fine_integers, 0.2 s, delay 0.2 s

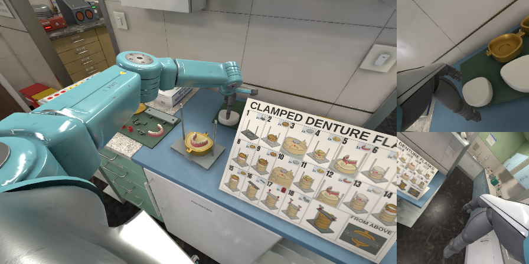R 251 -468 434, 0 0 -100, 100 1 0, 96, tips 15 -12 123, 21 106 124, 4 106 125. L 656 347 81, -1 -1 -100, -83 -55 2, 93, tips 15 7 124, 24 -101 126, 7 -101 125. Base. Head 40 44. Camera 108 53 528, 55 46 -70, 64 -77 0
25122,-46775,43389,22123,22299,-6,9600,1504,-1204,12307,2122,10564,12425,405,10632,12533,65572,34686,8124,27531,-14815,-60,9301,1510,699,12424,2353,-10106,12565,691,-10098,12474,0,0,0,6992,7690

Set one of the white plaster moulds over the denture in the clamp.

25116,-46767,43387,22125,22307,2,9600,1500,-1198,12309,2123,10560,12426,403,10630,12534,66684,34707,6476,28061,-13968,-15,9336,1518,743,12389,2396,-10026,12570,686,-10113,12471,-4,-6,3,6989,7690
